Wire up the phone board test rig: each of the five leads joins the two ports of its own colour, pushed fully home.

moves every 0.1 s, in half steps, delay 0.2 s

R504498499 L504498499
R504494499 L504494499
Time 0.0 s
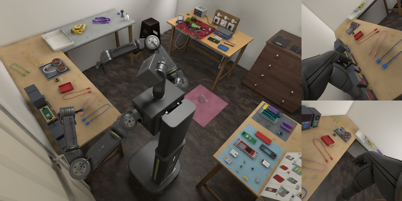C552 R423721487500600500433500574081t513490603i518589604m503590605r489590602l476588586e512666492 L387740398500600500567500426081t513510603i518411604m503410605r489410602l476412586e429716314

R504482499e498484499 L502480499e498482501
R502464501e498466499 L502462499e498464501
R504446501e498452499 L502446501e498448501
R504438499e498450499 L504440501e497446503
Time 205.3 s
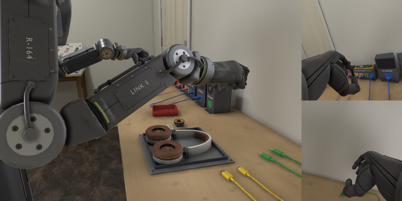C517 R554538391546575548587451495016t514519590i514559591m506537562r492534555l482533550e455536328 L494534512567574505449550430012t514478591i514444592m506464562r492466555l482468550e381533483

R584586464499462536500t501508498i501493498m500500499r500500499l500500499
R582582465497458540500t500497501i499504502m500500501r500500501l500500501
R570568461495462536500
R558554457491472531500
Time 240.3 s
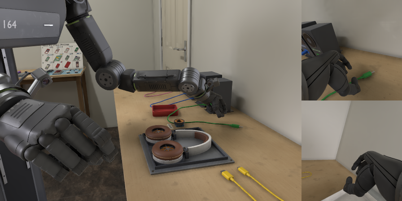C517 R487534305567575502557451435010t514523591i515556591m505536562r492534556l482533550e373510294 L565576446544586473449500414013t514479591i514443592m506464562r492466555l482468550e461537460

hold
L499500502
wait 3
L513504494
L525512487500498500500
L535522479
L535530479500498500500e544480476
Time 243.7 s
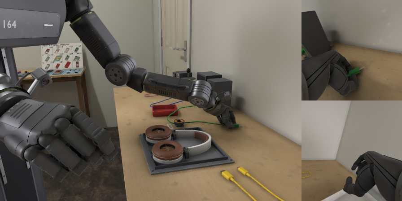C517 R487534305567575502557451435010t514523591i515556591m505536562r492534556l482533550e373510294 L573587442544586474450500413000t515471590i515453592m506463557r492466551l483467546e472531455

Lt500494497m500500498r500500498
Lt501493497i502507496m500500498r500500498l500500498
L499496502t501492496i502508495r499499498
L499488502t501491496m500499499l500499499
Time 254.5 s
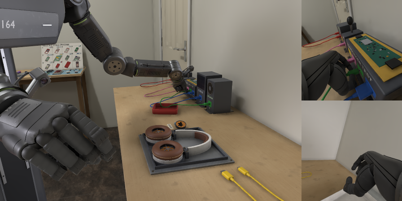C517 R487534305567574502557450435010t514523591i515556591m505536562r492534556l482533550e373510294 L545579544549587509518500402000t512470590i515453592m506462553r492464547l482465543e460527489

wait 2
L517500499
hold
L518498497
hold
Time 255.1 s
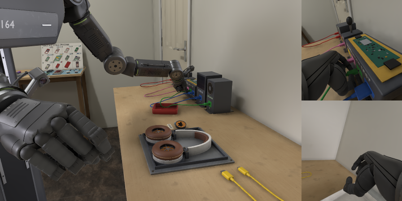C517 R486534305567574502557450435010t514523591i515556591m505536562r492534556l482533550e373510294 L546579544549587509518500402000t511469589i515452592m506462553r492464547l482465543e460527489

L518500497
L520500498
hold
L522500500t508476481
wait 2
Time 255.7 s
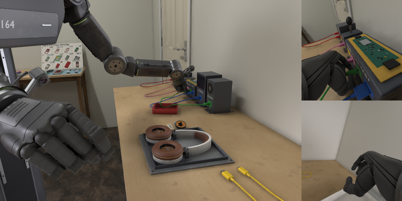C517 R486534305567574502557450435010t514523591i515556591m505536562r492534556l482533550e373510294 L546579544549587509518500402000t509468589i515452592m506462553r492464547l482465543e461527489

L517500499
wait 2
L508500498t506487492i504517489
L503500499t501500500i500501500e493498507
L498500499t500501500i500499500
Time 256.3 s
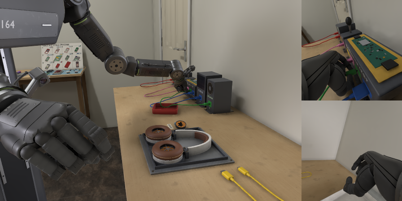C517 R486534305567574502557450435010t514523591i515556591m505536562r492534556l482533550e373510294 L547579544549587509518500402000t508468588i515451592m506462553r492464547l482465543e461527489

L494502498t500502500i500499500
L488502497501500503500t501502500i500499499
L483502497500498504500t501503500i500498499
L479500496498498506500t500504500
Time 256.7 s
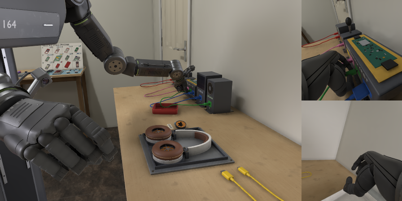C517 R487534305567575502557451435010t514523591i515556591m505536562r492534556l482533550e373510294 L547579544549586509517500402001t508469588i515449593m506462553r492464547l482465543e459527490

L476498497498498506500i500498500
L476498497498498506500t501501501m500500501r500501501l500500501
L479498496t503501502i500501500m500501505r500500503l500501503
L485498498t505500502m500502506r500501504
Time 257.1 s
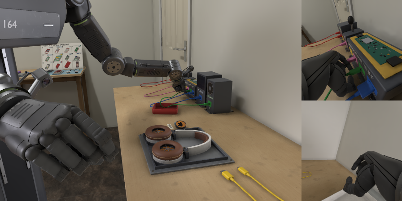C517 R487534305567575502557451435010t514523591i515556591m505536562r492534556l482533550e373510294 L542579543546588509519500402006t508473588i515447592m506462553r492464547l482465543e456528490

L492498497499500502500m500501506l501501505
Lt503500501m499500505r500502504
hold
Lr500501503
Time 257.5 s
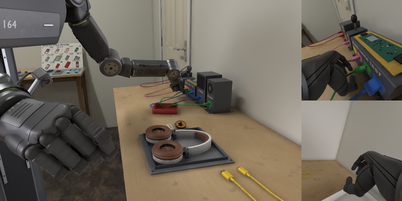C517 R487534305567575502558451435010t514523591i515556591m505536562r492534556l482533550e373510294 L541579543545589508519500402004t513473590i515448592m506464559r492465551l482467548e455529490

Lt501498500i500503499r500500502l500500501
L499496502t501496500i501506500
L498496503
Lt500497500i500505500
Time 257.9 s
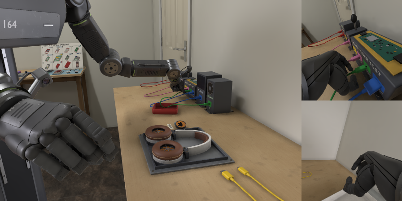C517 R487534305567575502557451435010t514523591i515556591m505536562r492534556l482533550e373510294 L541579543544589508519500402002t514471590i515450592m505464562r492466555l482467550e455529491

Lt500497500i500505499
Lt500497500
Lt500500499i500502499
L503498499t500496498i501505497r500500499l500500499
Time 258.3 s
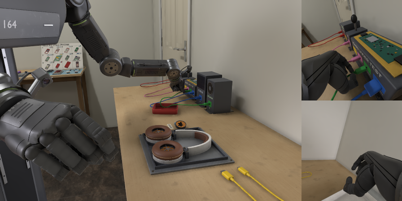C517 R487534305567575502557451435010t514523591i515556591m505536562r492534556l482533550e373510294 L541579543544589508519500402000t514469591i516455592m505464562r492466555l482467550e455528491

L506498502i501506497m500500499
L511498502t501496498r500500498l500500498
L513498501m500499498
L516498501t502495498
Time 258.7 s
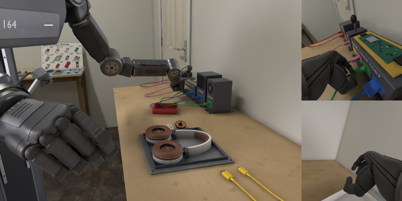C517 R487534305567575502557451435010t514523591i515556591m505536562r492534556l482533550e373510294 L541579544544589508519500402000t513469590i516456592m505464561r492466554l482467549e456528491

L518498502i501506497
L519500503t502494497i501507496m500500499r500500499l500500499
L518500502
L519500503t502492497
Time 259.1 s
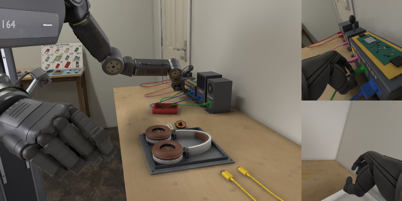C517 R487534305567574502557450435010t514523591i515556591m505536562r492534556l482533550e373510294 L542579544544589508519500402000t513469590i516456592m505463559r492466553l482467548e458527490

Lt503492496i502508495m500500499r500499499
hold
Lt503491496i502510495l500499499
Lt502490495i502510494m500500499
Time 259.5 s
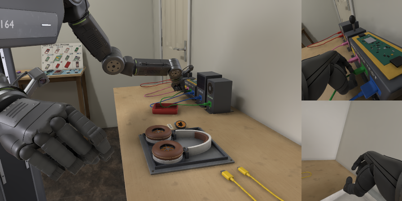C517 R486534305567574502557450435010t514523591i515556591m505536562r492534556l482533550e373510294 L542579544544589509520500402000t513468590i516455591m505463558r492465552l482467547e459527490

L518500502t503490495r500500499
L509500501t502494497i501505496m500500501r499500500l501500500
L502500501t501503500i499496499m500500502r500501502l500500501
L497500501t501509501i499489500m500499503r500502503l500500502
L493500500t501510502i498488501m500500502r500501503
L490500501m500500502
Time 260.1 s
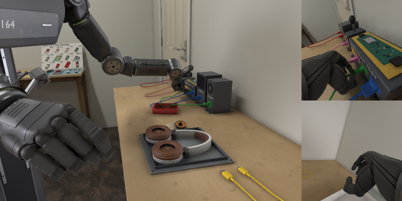C517 R487534305567575502557451435010t514523591i515556591m505536562r492534556l482533550e373510294 L543579543545589508519500402002t514471589i515451590m505463559r492466553l482466547e457528490

L488498500i499497500l500500501
Lm500500502r500499501
L494496498i500501500
L498488496r500500501l500501501
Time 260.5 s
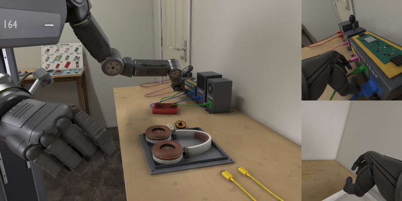C517 R487534305567575502557451435010t514523591i515556591m505536562r492534556l482533550e373510294 L541579544545589508519500402012t514478591i514443591m505463561r492466555l482466549e456528490

L497478493
L499470483
L501468472t500499500l501500500
L505472463
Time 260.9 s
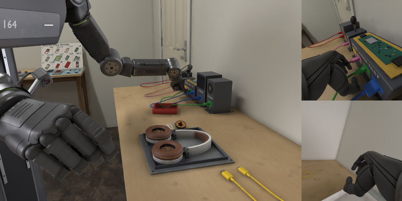C517 R487534305567575502558451435010t514523591i515556591m505536562r492534556l482533550e373510294 L541576542544589508519500402012t514478591i514444591m505463562r492466556l481467550e455529491

L508482458
L509498463
L509510470
L505510484
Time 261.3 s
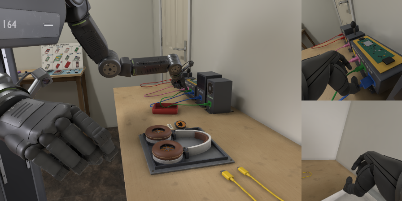C517 R487534305567575502557451435010t514523591i515556591m505536562r492534556l482533550e373510294 L542573535544589508519500402012t514477591i514444591m505463562r492466556l482467550e454530488

hold
hold
hold
hold
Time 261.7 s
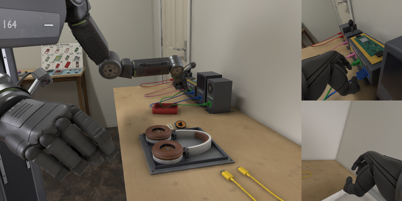C517 R487534305567575502557451435010t514523591i515556591m505536562r492534556l482533550e373510294 L543574533544589508519500402012t514477591i514444591m505463562r492466556l482467550e455531487

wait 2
L498500499
L500506500
L500512500
L499516502
L497516501
L498516499
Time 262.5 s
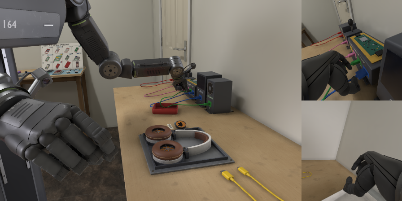C517 R487534305567575502558451435010t514523591i515556591m505536562r492534556l482533550e373510294 L544576534544589508519500402012t514477591i514444591m505463562r492466556l482467550e455531486

L498516499
hold
hold
hold
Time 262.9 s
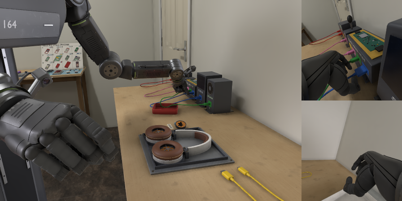C517 R487534305567575502557451435010t514523591i515556591m505536562r492534556l482533550e373510294 L544579533544589508519500402012t514477591i514444591m505463562r492466556l482467550e456531486

hold
Lt500496499i501505500
L499500502
Lt500496500i500505500
Li500505500
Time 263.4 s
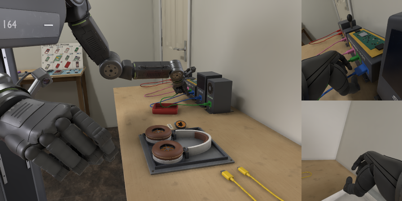C517 R487534305567575502558451435010t514523591i515556591m505536562r492534556l482533550e373510294 L544579534544589508519500402006t514474590i515448592m505463562r492466556l482467550e456531486

Li500505500
Lt500498500i501505500
Lt500498500i501505500
Lt500496500i501505500
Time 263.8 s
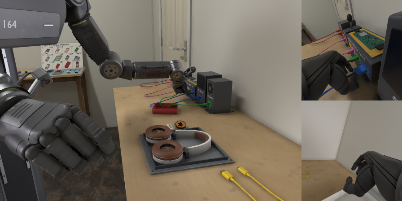C517 R487534305567575502557451435010t514523591i515556591m505536562r492534556l482533550e373510294 L544579534544589508519500402001t514472591i516454592m505463562r492466556l482467550e456531486

Lt500496500i500505499
Lt500498499i500503499
Lt501491495i502509494m500500498r500500498l500500499
Lt502486492i503514490m500500497l500500498
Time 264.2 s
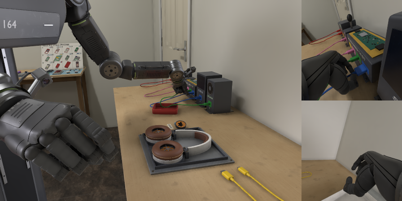C517 R487534305567575502558451435010t514523591i515556591m505536562r492534556l482533550e373510294 L544579534544589508519500402000t514469590i516457592m505463561r492466554l482467549e456531486

Lt502484491i503515489r500500497
Lt502486492i503513490m500500497l501500498
Lt502487493i502512491r500500498l501500498
Li502511492m500500497r500500498
Lt503491496i502509494r500500498l500500498
Lt503489495i502511493m500500497r500500498
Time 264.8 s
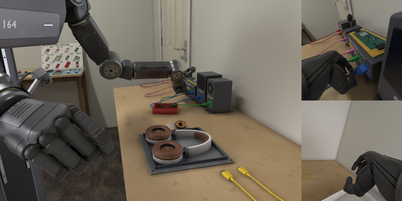C517 R487534305567575502558451435010t514523591i515556591m505536562r492534556l482533550e373510294 L543579534544589508519500402000t513467589i516459591m505463556r492467551l483467546e456531486

L503498499t504488494i503512491r500500498l500500498
L507498500t504487493i503513490m500500498r500499498
L512498500t504486493m500499498l500499499
L514498500r500499499l500499499
L520498498t505487493r500499499
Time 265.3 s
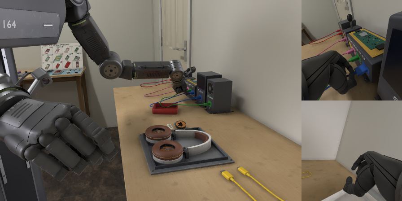C517 R487534305567575502557451435010t514523591i515556591m505536562r492534556l482533550e373510294 L544579534544589508519500402000t512466589i516459591m505463554r492466549l482467544e457531486

L523498498l500499499
L523498498
hold
Lr499499499
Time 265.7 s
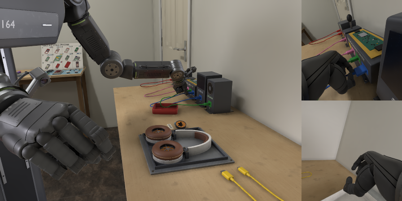C517 R486534305567574502557450435010t514523591i515556591m505536562r492534556l482533550e373510294 L544579534544589509520500402000t510465588i516458591m505462553r492465548l482465543e458530485

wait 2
L511500498t506491496i502511492l500500501e503496507
L502500497t504505504i499496501m500500503r500500501
L497500498t503523506i497477504m500503506r500501506l501502504
L495500497t502527506i496471504m500501507r500502507l501502506
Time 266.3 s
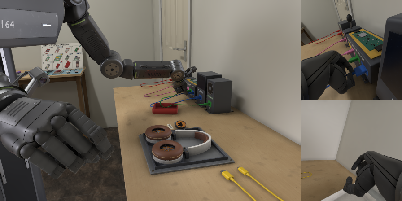C517 R486534305567574502557450435010t514523591i515556591m505536562r492534556l482533550e373510294 L544579534545589508519499402000t510465589i516457591m505462554r491464547l482465543e457530486

L491500499t502523503i498472501m500500506
Lt500512499i499486499l500501503
L490498505t500504499i499489499r500500502
L492496505i500491499l500500501
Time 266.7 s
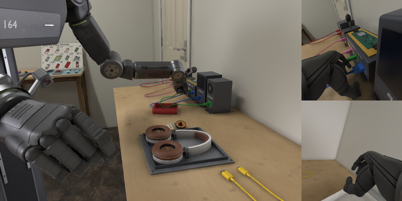C517 R487535304567575502557451435010t514523591i515556591m505536562r492534556l482533550e373510294 L544579532544589508519500402033t513493595i513431595m505463561r491466554l482467549e456531486

L485484498
L475466487500500500500i499490500
L464452463499510502500i498492500
L463444439501524503500i499500500
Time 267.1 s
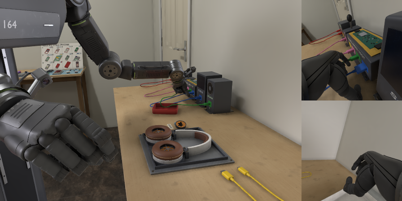C517 R487534305566575502558451435010t514523591i515556591m505536562r492534556l482533550e373510294 L542578532544589508519500402037t513494594i513425594m505463562r491466556l482467550e453532487

L464448418500540504500i500505500e425508517
L466456407500552507500i500506501
L471464404500560507500i500504501
L476470404500562507500
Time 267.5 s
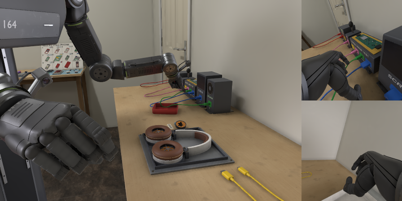C517 R487534305567575502557451435010t514523591i515556591m505536562r492534556l482533550e373510294 L535568519543590500499500400037t513494594i512425595m505463562r491466556l482467550e440533489

L478476403500562507500
L480480404500562507500e460480534
L483486404501562506500e469476537
L484488407501562506500
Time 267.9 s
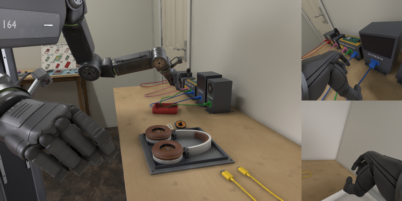C517 R487534305567575502557451435010t514523591i515556591m505536562r492534556l482533550e373510294 L532563501536592486462500408036t512494594i512427595m505463562r491466556l482467550e431532493

L486492406501562506500
L488492407504562505500
L489496410504562505500
L489498410504562505500
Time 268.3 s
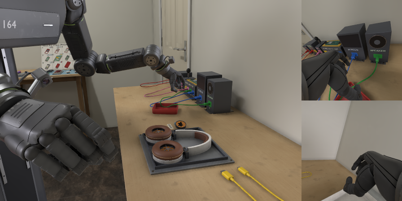C517 R487534305567575502557451435010t514523591i515556591m505536562r492534556l482533550e373510294 L529562484525594476431500428036t512494594i512427595m505463562r491466556l482467550e428528499

L488504411504562505500e521470535
L489506413505562503500e529470533
L490512415505562503500e536472530
L492514419505560503500e542474524
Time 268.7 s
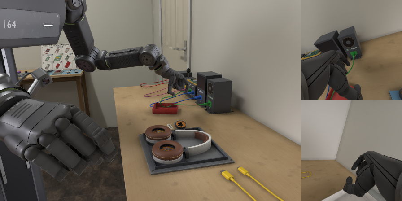C517 R487534305567575502557451435010t514523591i515556591m505536562r492534556l482533550e373510294 L527562468513595472409500459036t512494594i512427595m505463562r491466556l482467550e432523504

L493520429504556500500
L494524442504550500500
L495530459503536499500
L497532472502524501500
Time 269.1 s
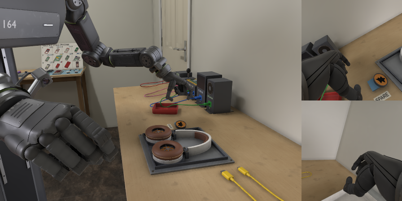C517 R487534305567575502558451435010t514523591i515556591m505536562r492534556l482533550e373510294 L525565455502596473400500492036t512494594i512427595m505463562r491466556l482467550e439519508

L497522486500512500500
hold
hold
hold
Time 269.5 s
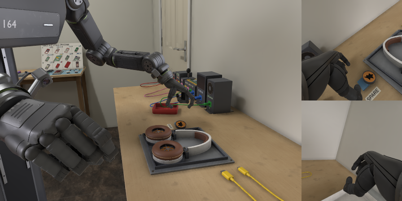C517 R487534305567575502558451435010t514523591i515556591m505536562r492534556l482533550e373510294 L525570451499597474400500503036t512494594i512427595m505463562r491466556l482467550e441519507

L498512485504490500500
L498524470509480501500
L497540460510474499500
L496548465510474499500
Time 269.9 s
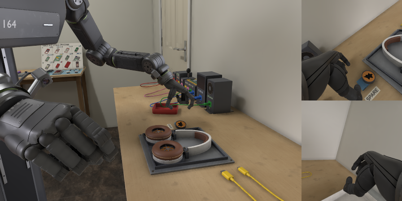C517 R487534305567575502557451435010t514523591i515556591m505536562r492534556l482533550e373510294 L525572449500597476400499498036t512494594i512427595m505463562r491466556l482467550e440523503

L496552473507482500500
L496550483
L496542491
L498534496
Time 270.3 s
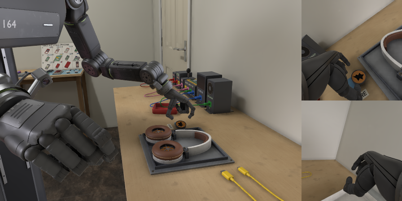C517 R487534305567575502557451435010t514523591i515556591m505536562r492534556l482533550e373510294 L525581444503598481401500486036t512494594i512427595m505463562r491466556l482467550e438531493

hold
L499508502
hold
hold
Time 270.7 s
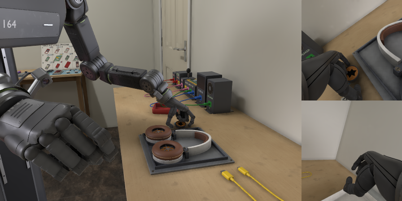C517 R487534305567575502558451435010t514523591i515556591m505536562r492534556l482533550e373510294 L525585444503598481401500486036t512494594i512427595m505463562r491466556l482467550e438532491

Lt500499499i500503497
Lt501496497i501505496
hold
Lt501495498i501504499
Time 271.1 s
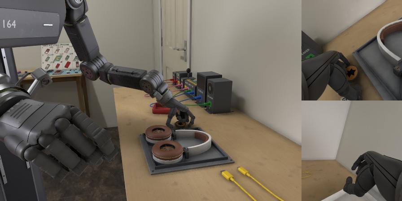C517 R487534305567575502557451435010t514523591i515556591m505536562r492534556l482533550e373510294 L525585444503598481401500486034t513493593i512429593m505463562r491466556l482467550e438533491

Lt500496499i501505500
Lt500494499i500505500
Lt500495500i500505500
Lt500499500i500501500
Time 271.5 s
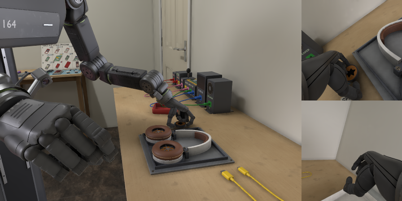C517 R487534305567575502557451435010t514523591i515556591m505536562r492534556l482533550e373510294 L525585444503598481401500486025t513487590i514436591m505463562r491466556l482467550e438533491

Li501503499r500500499l500500499
Lt500497499i501504498m500500497r500500497l501500498
Lt500498499i500503499
Lt500496499i500504499r500500498l501500498
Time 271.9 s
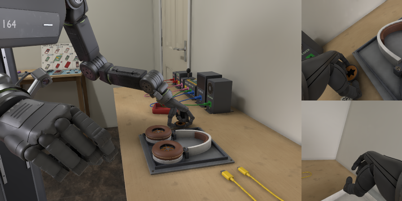C517 R487534305567575502557451435010t514523591i515556591m505536562r492534556l482533550e373510294 L525585444503598481401500486024t513486591i514437591m506463561r491466554l482467549e438533491

Lm500500497r500500498l500500498
Lr500500498l500500498
Lt500498500m500500497r500500498
Lm500500499r500499498l500499499
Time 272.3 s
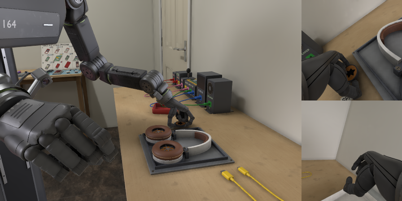C517 R487534305567575502557451435010t514523591i515556591m505536562r492534556l482533550e373510294 L525585444503598481401500486023t513485590i514437591m505463557r491466552l482467547e438533491

hold
hold
hold
hold
hold
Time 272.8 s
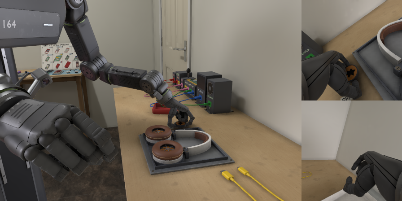C517 R487534305567575502557451435010t514523591i515556591m505536562r492534556l482533550e373510294 L525585444503598481401500486023t514485591i514437591m506463556r491466550l482466546e438533491

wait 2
L497496501
L497492501
L499490502
L499488502498500499500i501503500m500500501
L497486508484492495500
L496484514470484491500i500503500r500500501
